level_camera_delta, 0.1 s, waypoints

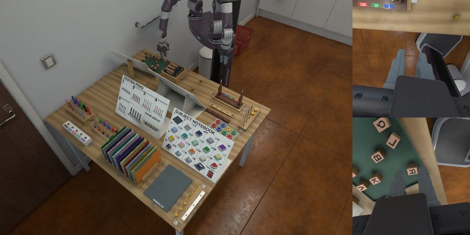R -150 1356 1814, 0 100 0, 76 0 65, 25. L 307 1151 1466, 1 100 0, -70 1 72, 23. Base. Camera 1420, -2 77 64, 100 3 0

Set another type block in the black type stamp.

R500529500 L500500500 B500500500
